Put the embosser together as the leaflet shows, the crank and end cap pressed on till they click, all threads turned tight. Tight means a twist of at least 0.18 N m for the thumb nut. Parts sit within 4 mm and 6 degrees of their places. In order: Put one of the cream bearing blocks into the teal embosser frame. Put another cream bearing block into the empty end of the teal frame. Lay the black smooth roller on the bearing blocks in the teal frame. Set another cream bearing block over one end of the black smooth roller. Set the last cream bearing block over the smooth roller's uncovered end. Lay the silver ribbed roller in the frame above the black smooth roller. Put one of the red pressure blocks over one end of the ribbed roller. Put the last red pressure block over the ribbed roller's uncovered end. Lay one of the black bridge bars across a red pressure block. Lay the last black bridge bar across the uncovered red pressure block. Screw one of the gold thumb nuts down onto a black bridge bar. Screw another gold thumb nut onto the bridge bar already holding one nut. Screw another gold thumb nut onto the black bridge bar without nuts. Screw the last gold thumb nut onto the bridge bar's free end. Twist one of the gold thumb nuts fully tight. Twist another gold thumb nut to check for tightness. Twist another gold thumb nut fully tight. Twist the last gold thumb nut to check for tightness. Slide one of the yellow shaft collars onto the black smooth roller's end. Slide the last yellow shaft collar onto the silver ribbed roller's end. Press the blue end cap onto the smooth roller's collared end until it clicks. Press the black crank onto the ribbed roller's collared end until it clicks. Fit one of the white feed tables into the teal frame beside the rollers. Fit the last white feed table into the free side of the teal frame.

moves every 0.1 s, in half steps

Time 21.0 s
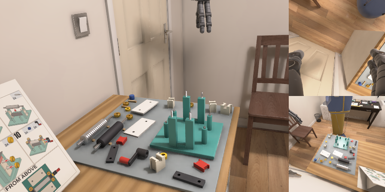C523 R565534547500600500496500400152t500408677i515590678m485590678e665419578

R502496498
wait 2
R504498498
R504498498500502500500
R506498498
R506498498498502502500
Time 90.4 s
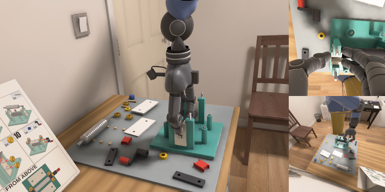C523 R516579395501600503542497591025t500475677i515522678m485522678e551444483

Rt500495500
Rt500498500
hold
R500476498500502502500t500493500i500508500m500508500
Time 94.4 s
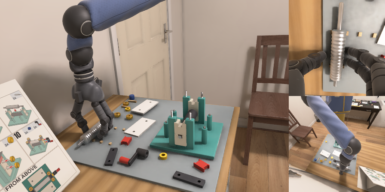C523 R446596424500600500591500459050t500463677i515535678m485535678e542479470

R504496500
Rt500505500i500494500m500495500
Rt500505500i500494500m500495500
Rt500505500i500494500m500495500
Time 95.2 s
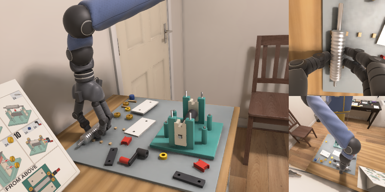C523 R446596425500600500591500459029t500474677i515526679m485525679e542478471

Rt500515494i500485495m500488495
Rt500525489i500477492m500479492
Rt500528486i500475490m500477491
Rt500528487
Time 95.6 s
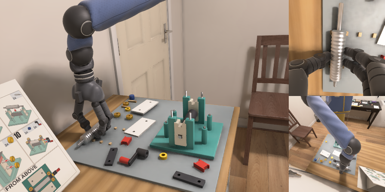C523 R446596425500600500591500459026t500476676i515524678m485524678e542479470

Rm500477491
Ri500475491
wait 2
R508460498
R520428496
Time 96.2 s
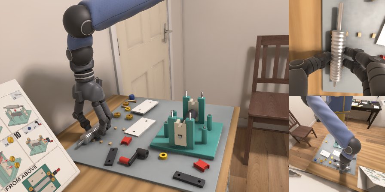C523 R446594424500600500591500459025t500477676i515524678m485524678e543477471

R548418492e510440540
R580432488
R596444484
R600456482e518450552
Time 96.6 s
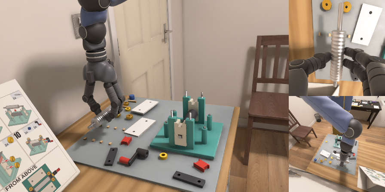C523 R461579422498600500591501459025t500477676i515524678m485524678e546464486

R602462482e520448546
R602462482500502496500e520462546
R604462482e518476544
R602460482e518472538
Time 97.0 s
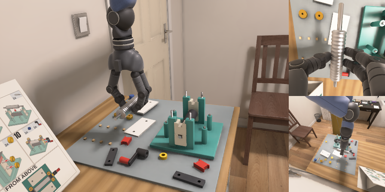C523 R482572418499600500591501458025t500477676i515524678m485524678e552453498

R602460482e522450526
R604460482e522446520
R604462482e520464524
R602466482e516480526
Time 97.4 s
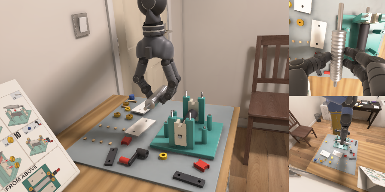C523 R504564415498600500591502458025t500477676i515524678m485524678e557443504

R602484480e510496522
R596504482e504506516
R566534488e494526504
R534552492e488536500
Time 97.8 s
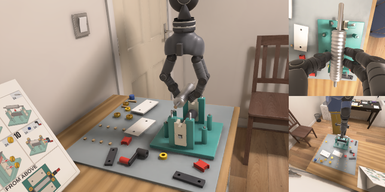C523 R522565412499600500591501458025t500477676i515524678m485524678e558443507

R512540494e490530498
Re496512500
hold
hold
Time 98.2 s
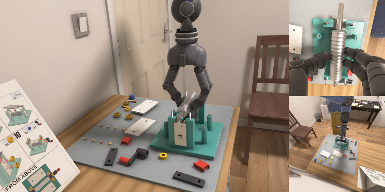C523 R524571411500600500591500458025t500477676i515524678m485524678e557446507

R504506498
R502514498502500500500
R502516500
R502510498
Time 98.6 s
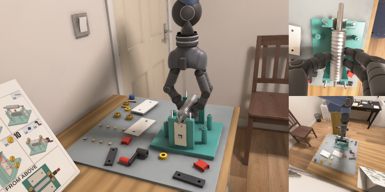C523 R524574412500600501591500458025t500477676i515524678m485524678e556448506

R502504498
hold
hold
hold
R502502498
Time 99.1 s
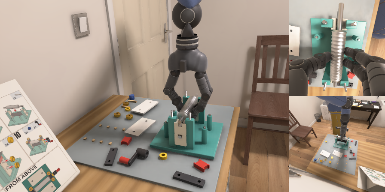C523 R524575412500600501591501458025t500477676i515524678m485524678e556449506

R502508498
R502512498
R502510498
hold
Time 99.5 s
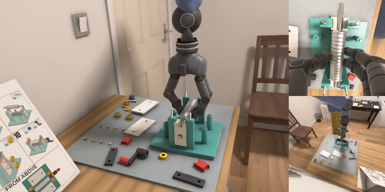C523 R524578412500600501591500458025t500477676i515524678m485524678e555451506

hold
hold
R502498498t500521492i500481494m500482494
R502498498500498500500t500507497i500493498m500494498
Rt500499500i500501500m500501500
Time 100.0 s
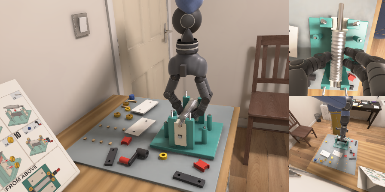C523 R524578412500600501591500459026t500476676i515525678m485524678e555451506

Rt500498500i500502500m500502500
Rt500498500i500503500m500503500
Rt500497500i500504500m500504500
Rt500491500i500508500m500508500
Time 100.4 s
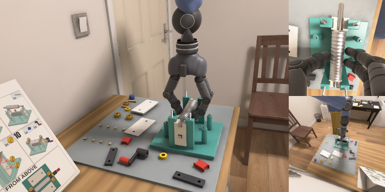C523 R524578412500600501591500459034t500472676i515529679m485529678e555451506

Rm500506500
Ri500504499
R502494498
R502474498
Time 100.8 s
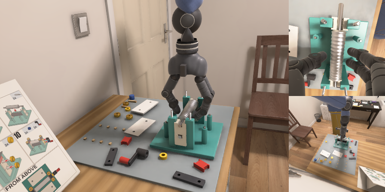C523 R524577412500600501591500459047t500465676i515534678m485534678e555451506

R502456498e510470502
R504466498e508476502
R504486498e502496500
Re498506500
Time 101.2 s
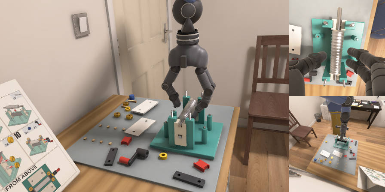C523 R524572411500600501591501459047t500464676i515534678m485534678e557446506

hold
hold
hold
Rt500497501i500503501m500503501
Rt500484505i500516504m500517504
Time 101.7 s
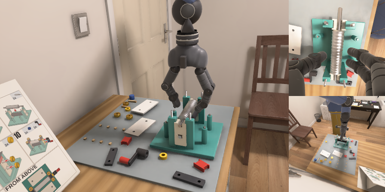C523 R524572412500600501591500459048t500464676i515535678m485534678e557446506

Rt500468505i500536504m500534504
Rt500455501i500542501m500548500
Rt500463497i500539496m500536497
Rm500524495
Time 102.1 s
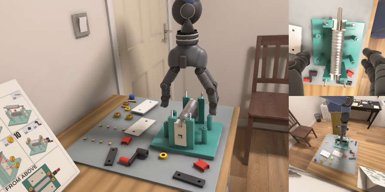C523 R524572412500600501591500459138t500419680i515579681m485580681e557446506

Rt500487496i500512497
hold
Rt500496499
R490488498t500508500i500491500m500492500
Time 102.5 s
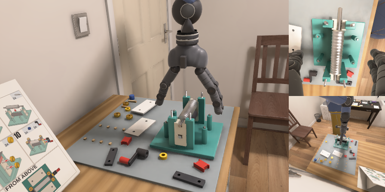C523 R524572412500600501591500459152t500407677i515591678m485590678e557446506

R468470496500498500500t500513500i500488500m500488500
R446462494i500489500m500489500
R428466494500498500500t500508499i500489499m500490499
R418472494500496502500t500507500i500489500m500489500
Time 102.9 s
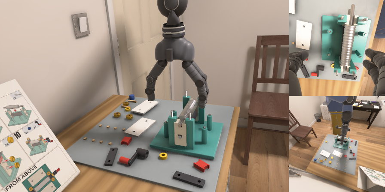C523 R515566411500600501592500460135t500420677i515578678m485578679e556444503

R416474492500496502500t500507500i500489500m500489500e490490462
R416474494t500507500i500488500m500488500
R418474494500496502500t500507500i500488500m500489500
R418478494t500507500i500488500m500489500
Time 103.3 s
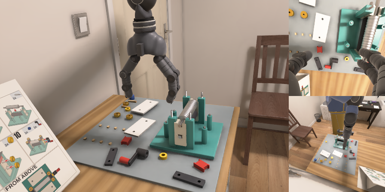C523 R494561410501600500593499463109t500430677i515561678m485562678e554442495

R416484494502496502500t500508500i500488500m500488500
R422504494502496502500t500509500i500488499m500488500e482514444
R434530492500496502500t500509500i500488493m500488495e482528454
R456556494t500510500i500488487m500488489e480544466
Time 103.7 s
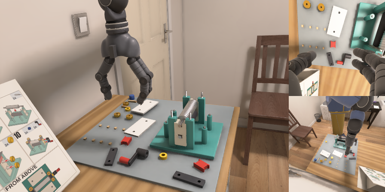C523 R477562409501600500594499466083t500440677i515545676m485547677e551444484

R482574498t500510500i500488484m500487483e482552484
R500584498t500509499i500489489m500489487
R504586500t500511492i500497495m500492493
R504584498t500512486i500498498m500497498
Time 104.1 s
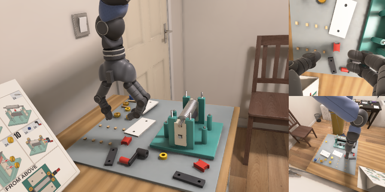C523 R474580410501600500594499466056t500453675i515532661m485532661e547455482

R504580498t500512484i500497500m500497500
R504558498t500511489i500497500m500498500
R504526498t500506498i500498499m500498499
Rt500504502i500493497m500493497
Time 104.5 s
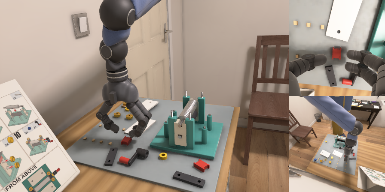C523 R474592410500600500594500466040t500467659i515530660m485529660e545464482

Rt500498500i500499500m500500499
Rt500500498i500501501m500502501
Rt500504497i500501501m500501501
Rt500502499i500502501m500501501
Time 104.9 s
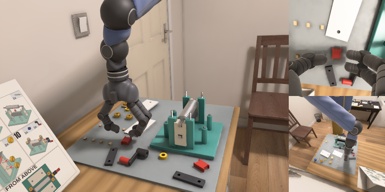C523 R475592410500600500594500466038t500467659i515528660m485528660e546464482

Ri500501500m500501500
hold
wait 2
R500522498500498500500t500505500i500495500m500495500
R500544498500498502500e494530488
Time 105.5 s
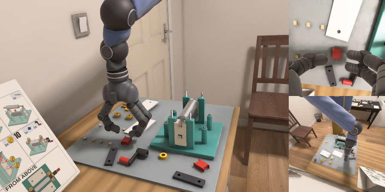C523 R474593410500600500594500466037t500469659i515529660m485529660e545465481

R502536498t500505500i500495500m500495500
Rt500503500i500495500m500495500
Rt500502500i500495500m500495500
Rt500503499i500495500m500495500
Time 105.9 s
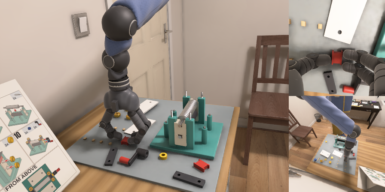C523 R474599410499600500594501467024t500475659i515521660m485522660e545467481

Rt500503499i500495500m500495500
Rt500504500i500495500m500495500
Rt500504500i500495500m500495500
Rt500500501i500499500m500495500
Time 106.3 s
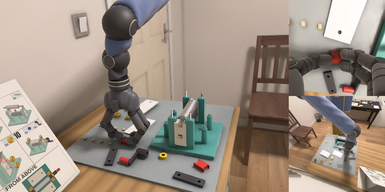C523 R474599410499600500594501467016t500478659i515517660m485517660e545467481

Rt500501499i500499499m500499499
Rt500504497i500497498m500498498
Rt500506496i500496498m500497497
hold
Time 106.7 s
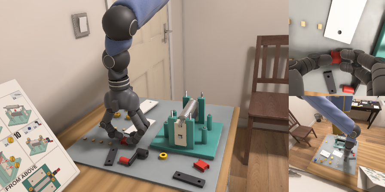C523 R474599410499600500594501467016t500478659i515516660m485516660e545467481

Rt500507497i500494498m500495498
hold
hold
R502462498500496500500
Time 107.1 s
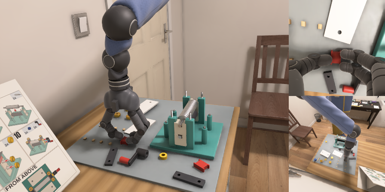C523 R474599410499600500594501467015t500478659i515516660m485516660e545467481

R506426498500488500500
R520408492500474500500
R538412486500462500500
R546426482500450500500e514436500
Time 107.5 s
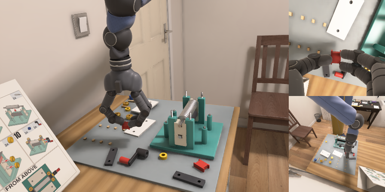C523 R477584409499600500598501480015t500478659i515516660m485516660e548454484

R552444480502442498500
R564452478502440498500
R574450474500440498500
R582448472500440498500
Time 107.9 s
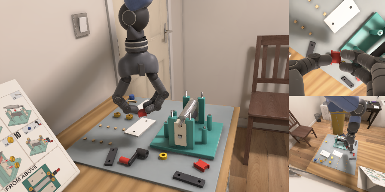C523 R491571404499600500596501528015t500478659i515516660m485516660e552441485

R584448470500440498500e522442500
R576456472500438498500
R566466476500438498500
R562484476500438498500
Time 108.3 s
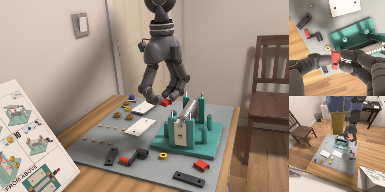C523 R508562398499600500573501569015t500478659i515516660m485516660e557429485

R560504478500442498500
R542530484500454500500
R522548492500466500500e488520488
R508536496500482498500e490518492
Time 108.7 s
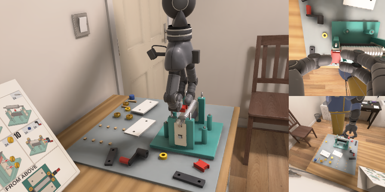C523 R516568395499600500544500590015t500478659i515516660m485516660e556428482

R504510496e496508498
hold
hold
R502506498
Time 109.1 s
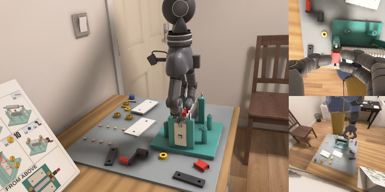C523 R517569395500600500542500591015t500478659i515516660m485516660e556428482

R500516498500502502500
R500518498
R502514500
hold
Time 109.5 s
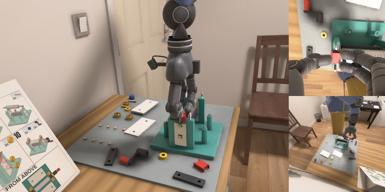C523 R516573395499600500542501591015t500478659i515516660m485516660e555431482

hold
hold
R502504498
R502510500
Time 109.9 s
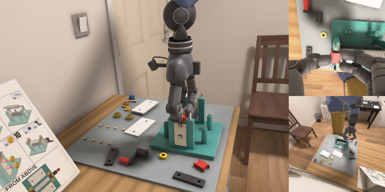C523 R516574395499600500542501591015t500478659i515516660m485516660e555431482

R502508500
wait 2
Rt500506496i500496498m500496498
Rt500502499i500499500m500499500
R504498500500498500500t500499500i500501500m500501500
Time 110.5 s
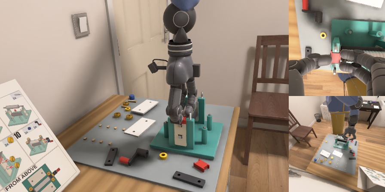C523 R516575395499600500542501591015t500478659i515516660m485516660e554432482

Rt500498500i500503500m500503500
Rt500496500i500504500m500504500
R502496498t500496500i500505500m500505500
Rt500493500i500510500m500509500
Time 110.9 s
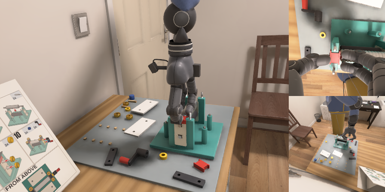C523 R517575395499600499541501591023t500474659i515519660m485520660e555432482

Rt500496500m500508500
hold
hold
Rt500501500
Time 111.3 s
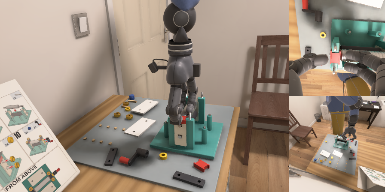C523 R517575395499600500541501591035t500470659i515528660m485527660e555432482

R504478494500504500500t500499500i500501500m500502500
R506444486500510500500
R518434462500522500500
R534454428502538500500e496488454
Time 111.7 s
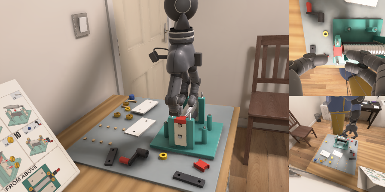C523 R518566392499600499549501587037t500470659i515529661m485529660e556428482

R540494410502546498500t500500499e482516434
R538534414502548498500e472546436
R528568440500542498500e468568452
R516592472500528500500e468576472
